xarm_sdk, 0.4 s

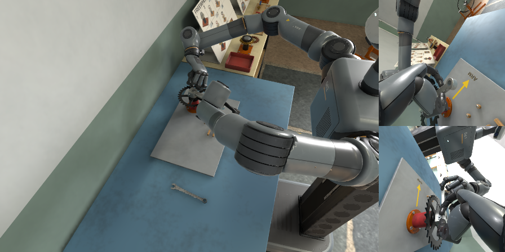R 581 -161 943, 20 59 -78, -78 58 24, 1, tips 15 32 108, 25 55 110, 6 44 67, -13 40 59. L 488 -105 940, 32 -14 -94, 19 98 -8, 4, tips 17 -31 107, 25 -59 109, 6 -45 63, -14 -43 56. Camera 402 590 1682, 16 -59 -79, -97 -23 -3
right.set_servo_cartesian([580.7, -161.3, 943.1, 162.9, 35.2, -136.9])
right.set_gripper_position(6)
right.move_thumb(15.1, 32.2, 108.3)
right.move_index(24.6, 54.9, 109.9)
right.move_middle(5.6, 43.9, 66.9)
right.move_ring(-13.3, 40.2, 59.2)
left.set_servo_cartesian([488.4, -105.4, 939.6, -175.2, 19.8, 170.5])
left.set_gripper_position(35)
left.move_thumb(17.4, -31.4, 107.4)
left.move_index(25.0, -58.6, 108.9)
left.move_middle(5.6, -45.2, 63.0)
left.move_ring(-13.6, -43.0, 56.0)

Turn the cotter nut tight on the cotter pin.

right.set_servo_cartesian([580.5, -159.1, 939.6, 146.8, 28.1, -145.1])
right.set_gripper_position(0)
right.move_thumb(15.9, 34.0, 107.2)
right.move_index(24.6, 53.0, 108.2)
right.move_middle(5.6, 43.9, 66.5)
right.move_ring(-13.2, 40.6, 58.1)
left.set_servo_cartesian([489.4, -104.3, 938.2, -175.3, 19.8, 170.6])
left.set_gripper_position(0)
left.move_thumb(19.8, -40.5, 104.2)
left.move_index(24.0, -47.6, 102.8)
left.move_middle(5.6, -45.2, 62.9)
left.move_ring(-13.5, -43.1, 56.0)
